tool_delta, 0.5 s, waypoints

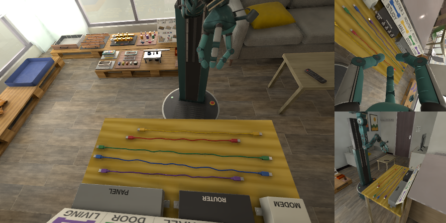R 112 321 397, -18 71 -68, -93 -35 -12, 31, tips 0 -24 153, 20 12 153, -21 12 153. Base. Camera 684, -8 82 57, 100 10 0

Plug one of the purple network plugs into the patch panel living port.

R499499495500501500501t500500500i500500500m500500500 B544499454
